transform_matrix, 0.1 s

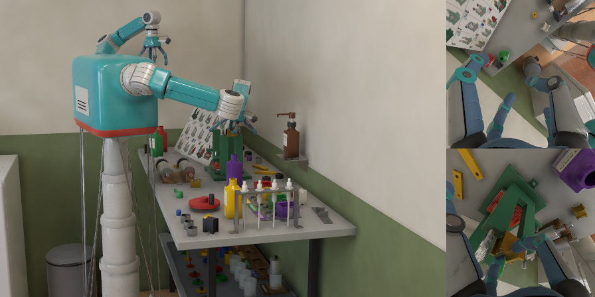R 473 -145 198, -2 31 -95, -96 26 10, 126, tips 0 -98 106, -8 0 108, 0 96 108, -45 0 126. L 310 347 477, 0 0 -100, -12 -99 0, 26, tips 0 20 123, 65 0 123, 0 -20 123, -66 0 123. Base. Camera -707 -2252 646, 46 86 -21, 88 -47 0
right matrix: -0.283 -0.959 -0.019 0.473 -0.915 0.263 0.307 -0.145 -0.290 0.104 -0.951 0.198; gripper: 0.126; thumb: 0.000 -0.098 0.106; index: -0.008 0.000 0.108; middle: 0.000 0.096 0.108; ring: -0.045 0.000 0.126
left matrix: 0.992 -0.122 -0.004 0.310 -0.122 -0.993 -0.001 0.347 -0.004 0.001 -1.000 0.477; gripper: 0.026; thumb: 0.000 0.020 0.123; index: 0.065 0.000 0.123; middle: 0.000 -0.020 0.123; ring: -0.066 0.000 0.123
base: 0.000 0.000 0.000

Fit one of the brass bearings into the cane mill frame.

right matrix: -0.283 -0.959 -0.016 0.474 -0.914 0.264 0.308 -0.146 -0.292 0.102 -0.951 0.195; thumb: 0.000 -0.098 0.105; index: -0.012 0.000 0.104; middle: 0.000 0.098 0.106; ring: -0.038 0.000 0.125
left matrix: 0.993 -0.122 -0.004 0.309 -0.122 -0.993 -0.001 0.347 -0.004 0.001 -1.000 0.477; index: 0.064 0.000 0.123; middle: 0.000 -0.019 0.124; ring: -0.065 0.000 0.123
